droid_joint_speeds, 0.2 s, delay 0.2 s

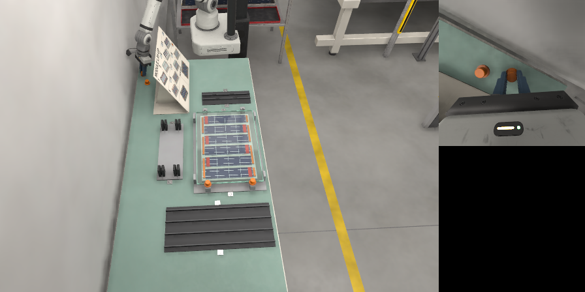R joints -45 38 105 -6 26 22, 476 397 24, 18 10 -98, 48 -88 -1, 21. Torso joints 515. Base. Camera 201 1985 1322, -7 -61 -79, -99 11 0

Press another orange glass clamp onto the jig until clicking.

[0.23, -0.50, 0.44, 0.09, 0.05, -0.34, 1.00, 0.000, 0.000, 0.000, 0.00]
